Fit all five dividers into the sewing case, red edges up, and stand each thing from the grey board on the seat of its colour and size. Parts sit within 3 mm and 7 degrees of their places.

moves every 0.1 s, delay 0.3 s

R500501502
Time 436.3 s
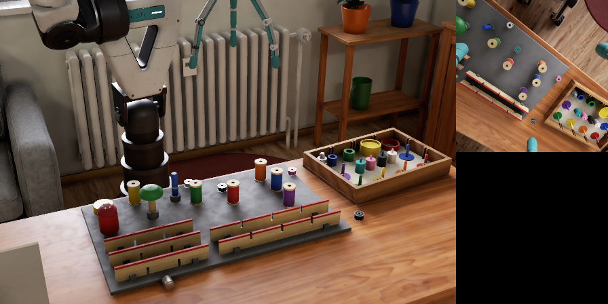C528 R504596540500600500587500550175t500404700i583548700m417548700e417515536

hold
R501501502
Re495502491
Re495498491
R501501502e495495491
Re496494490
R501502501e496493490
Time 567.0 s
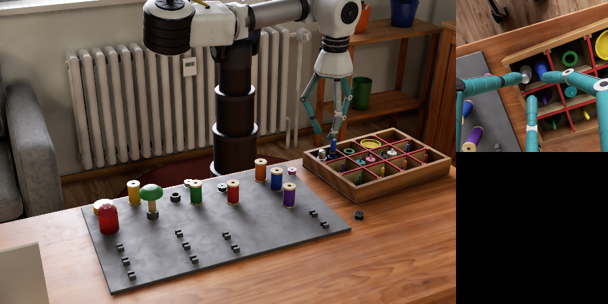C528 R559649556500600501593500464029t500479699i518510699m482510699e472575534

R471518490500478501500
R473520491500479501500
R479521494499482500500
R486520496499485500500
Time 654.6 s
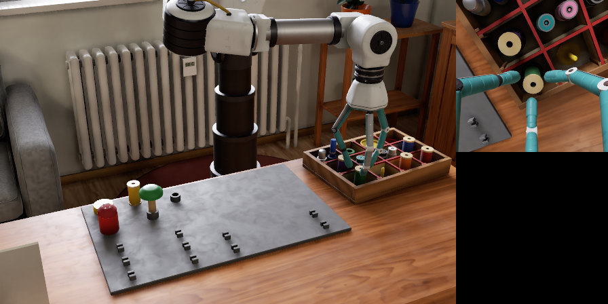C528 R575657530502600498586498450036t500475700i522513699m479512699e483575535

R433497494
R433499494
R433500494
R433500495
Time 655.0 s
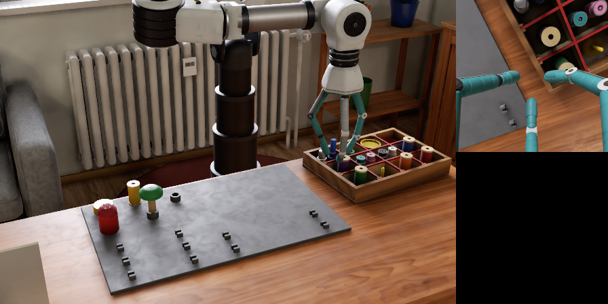C528 R558647528502600498586497450037t500475700i522513699m478512699e466571533

R433500495501500501500e435490517
R433500495
R433500494
R433501495
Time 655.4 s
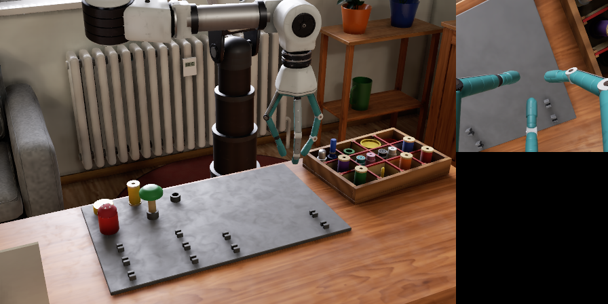C528 R534647525502600498586497450037t500475700i522513699m478512699e442570536

R433500495
R433500495500500502500
R433500494
R433500494
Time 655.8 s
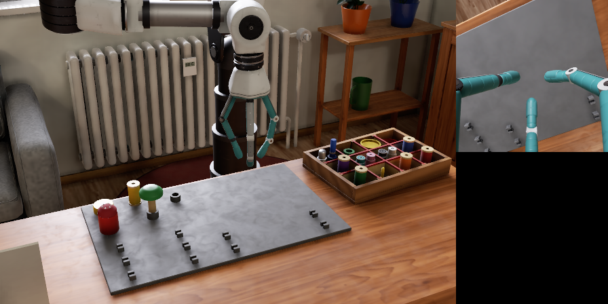C528 R510647523502600499586498450037t500475700i522513699m478512699e420566544

R433499494
R433500495
R433501495501500501500
R437505495
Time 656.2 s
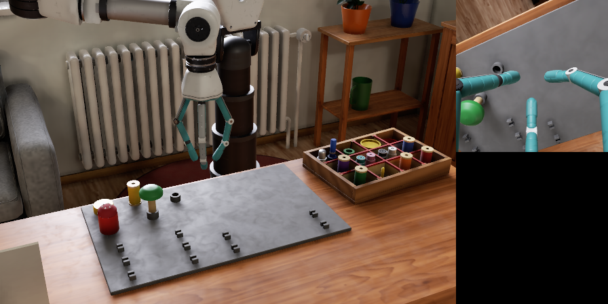C528 R485647521501600499586499450037t500475700i522513699m478512699e401561557

R443509495
R458514497
R474516499
R489512501
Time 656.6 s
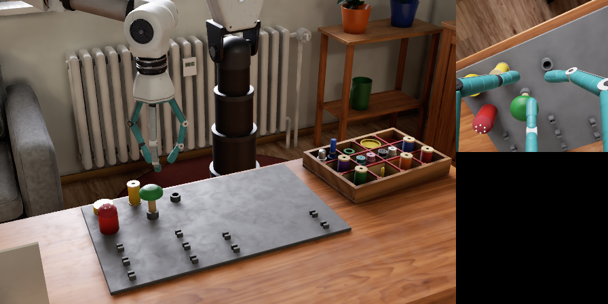C528 R461647518501600500586499450037t500475700i522513699m478512699e388555572

R497506501
hold
hold
hold
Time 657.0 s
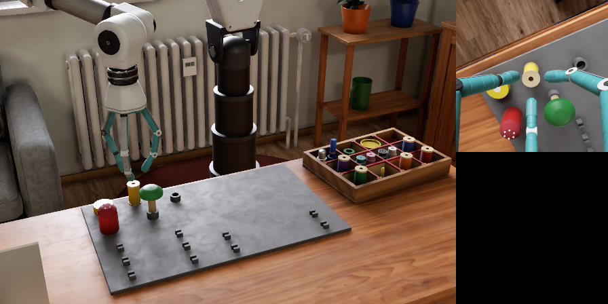C528 R450652517500600500586500450037t500475700i522513699m478512699e384552578

hold
hold
R502500502
hold
R502500501
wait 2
R501500502
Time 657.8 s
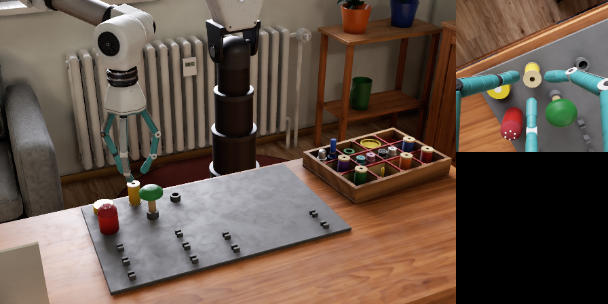C528 R449652517500600500586500450037t500475700i522513699m478512699e384552578

R501501502
R501506502
R500513502
R500518502
R500520502
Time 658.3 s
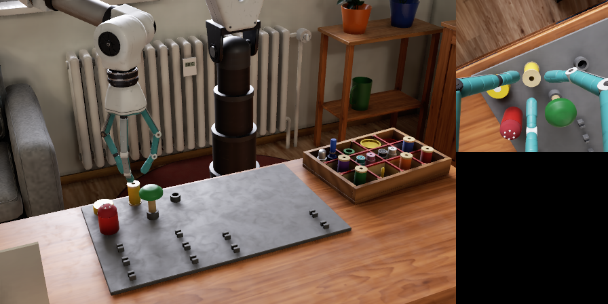C528 R450652517500600500586500450037t500475700i522513699m478512699e384553578

R501518502
R501514503
R501508502
hold
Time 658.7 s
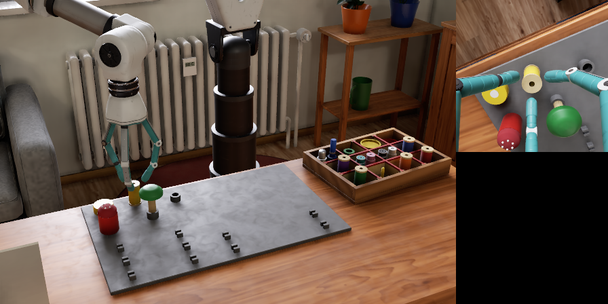C528 R450658517500600500586500450037t500475700i522513699m478512699e384553577

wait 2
Rt500503500i498499500m503499500
Rt500505500i494496500m507496500
Rt500505500i491495500m504498500
Rt500505500i496498500m504498500
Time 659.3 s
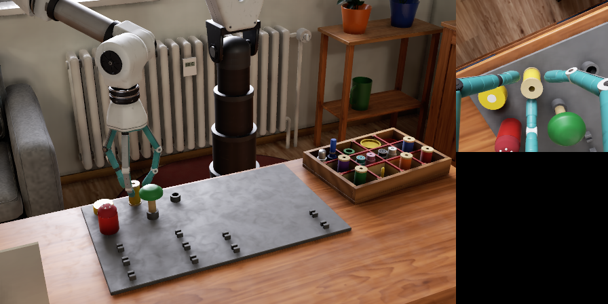C528 R450661517500600500586500450037t500475700i522513699m478512699e385554576

Rt500501500i500499500m502499500
Rt500507498i493495497m510495497
Rt500512496i485490494m516490494
Ri485492494m514491494
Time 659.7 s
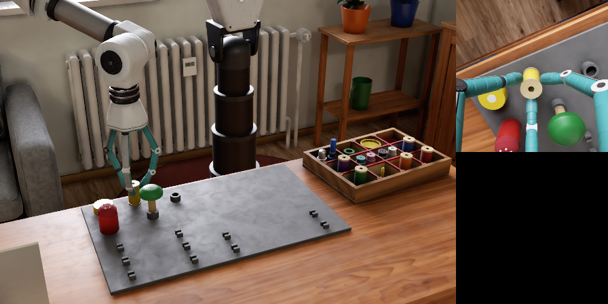C528 R450661517500600500586500450025t500480700i516510700m483510700e385554576

R500499502i486492495
R501491502
R502479502m514492495
R508464503
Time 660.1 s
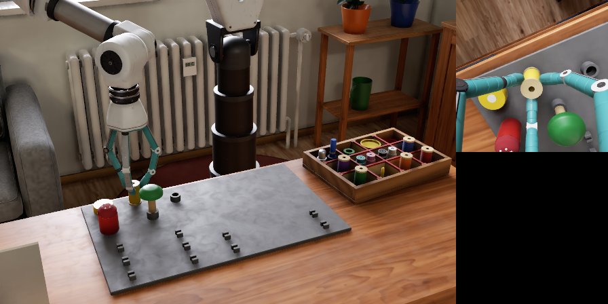C528 R450661517500600500586500450022t500482699i515509699m485508699e385554576

R515453505
R529449506
R541453508t500511496i486491495m515492494
R553462510t500513495i484490494m517491493
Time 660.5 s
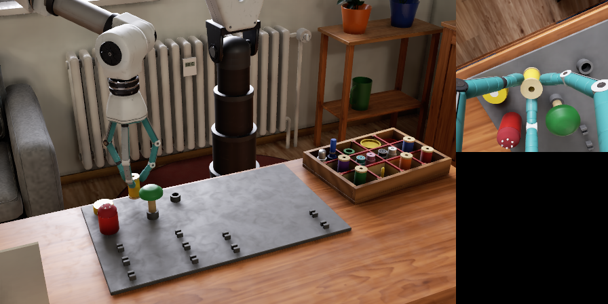C528 R450655517500600500586500450022t500482699i515509699m485508699e384553577

R560472511t500511496i486491495m515491494e528510462
R565480511t500510497i487492495m514492495e533510459
R566487512e540509457
R567493512
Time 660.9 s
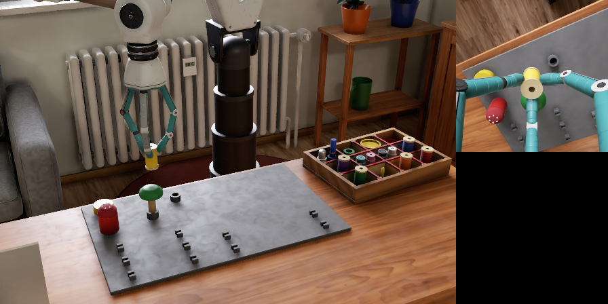C528 R463638519500600499586500450022t500482698i515509699m485509699e387554572

R568497513
R568500512
R568502513
R567504513
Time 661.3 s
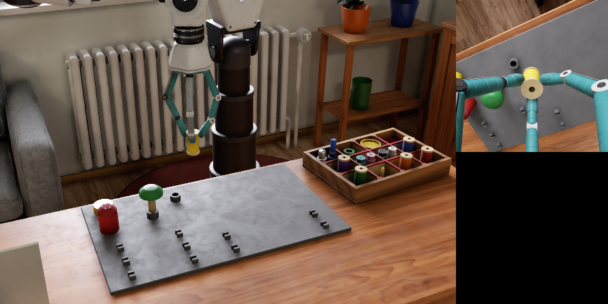C528 R485633522500600500586500450022t500482698i515509699m485509699e401557557

R567505513e553511474
R567507512e555509477
R567507512e555509481
R567508513e556511485
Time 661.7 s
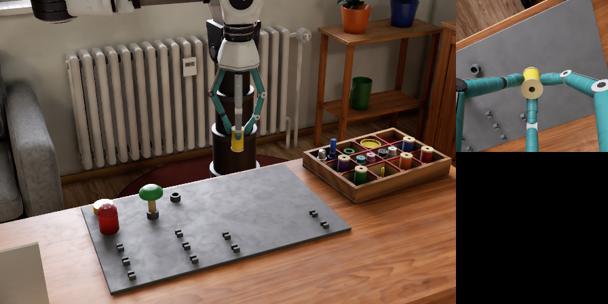C528 R509633526500600500586500450022t500482698i515509699m485509699e421562543

R567507513e556511489
R567508513e557509492
R567508512
R567508512
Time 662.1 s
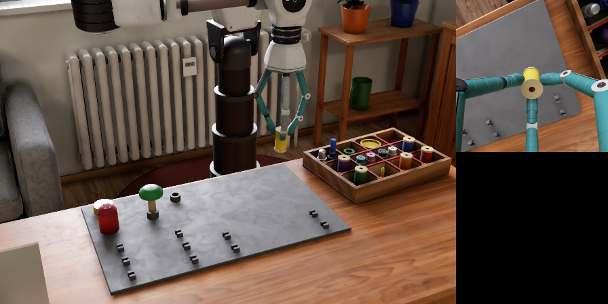C528 R530635529499600500586501450022t500482698i515509699m485509699e443564535

R567507512
R567508513
R565511513t500511497i484491494m516490493
R561516512t500513496i482490493m518489492e550507512
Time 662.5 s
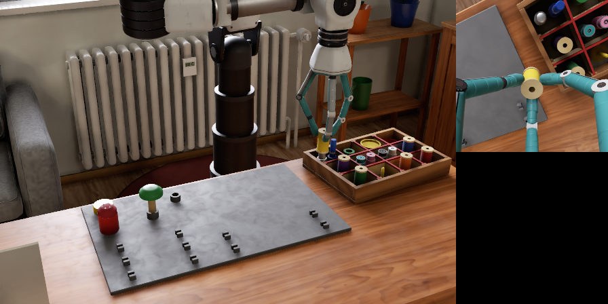C528 R557638533499600500586501450022t500482698i515509699m485509699e467567532

R553521510t500514496i480488492m520488492
R537523507
R521522505
R508515503t500512497i484490494m517491494
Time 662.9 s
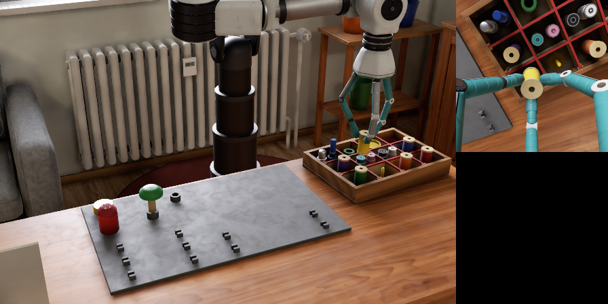C528 R580642536499600500586501450022t500482698i515509699m485508699e490569536

Rt500509498i487492496m514493495
Ri487492495
Rt500510497
hold
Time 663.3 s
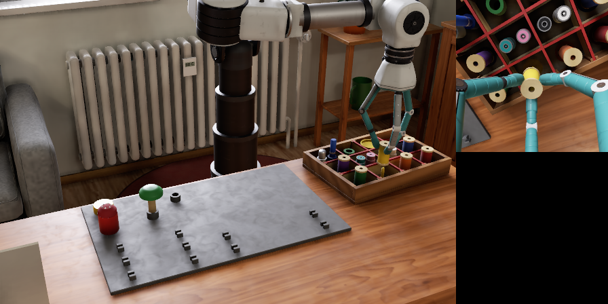C528 R590649538499600500586501450022t500482699i515509699m485508699e500572539

hold
hold
hold
R499501502
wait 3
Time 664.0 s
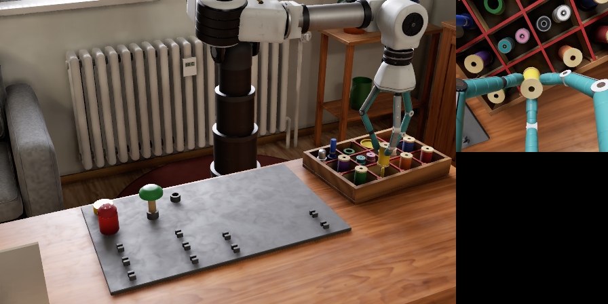C528 R590650538500600500586500450022t500482699i515509699m485508699e499573539

R502503501
R502506501
R502512501
R501517501
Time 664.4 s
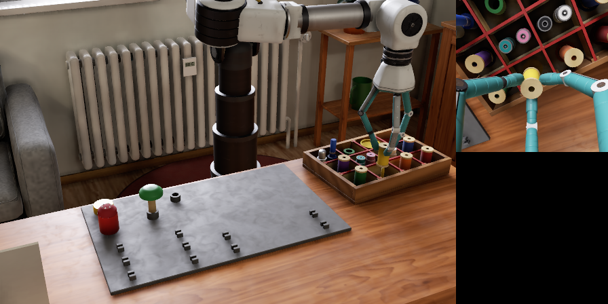C528 R590650538500600500586500450022t500482699i515509699m485508699e499573539

R501521501
R501521501
R500518502499500499500
R500514502
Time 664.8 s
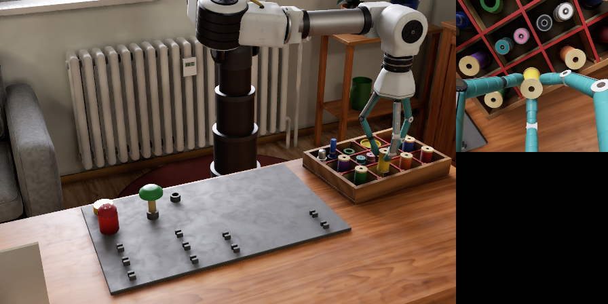C528 R590653538500600500586500450022t500482699i515509699m485508699e500575540

hold
hold
hold
R500502501t500507498i490494496m511494496
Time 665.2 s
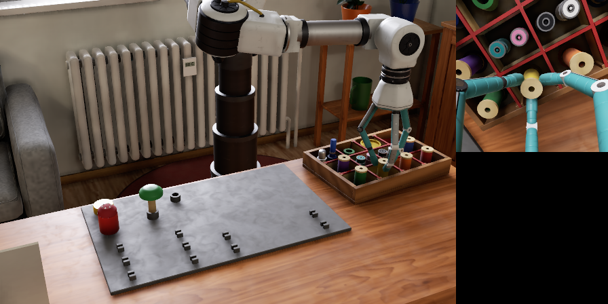C528 R590660538501600499586499450022t500482699i515509699m485508699e499578541

Rt500502499i496498499m504498499
Rt500499500i501500500m499500500
Rt500499500i501501500m499501500
Rt500498500i501501500m499501500
Rt500498500i502501500m498501500
R500500502t500497500i503502500m497502500
Ri503502500m496502500
